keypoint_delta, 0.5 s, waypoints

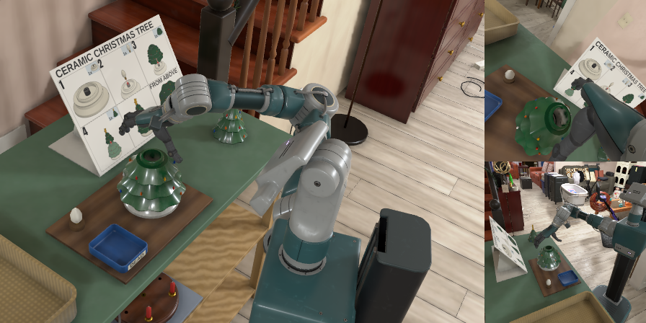R -116 898 1057, 2 100 -1, -84 2 55, 96, tips 15 -36 106, 21 130 107, 4 130 108, -12 131 104, -31 125 83. Camera 1075, 7 65 76, 99 -11 0

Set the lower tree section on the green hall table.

R498570495504498498504502497t500500501i500500500m500500500r500501500l500500500
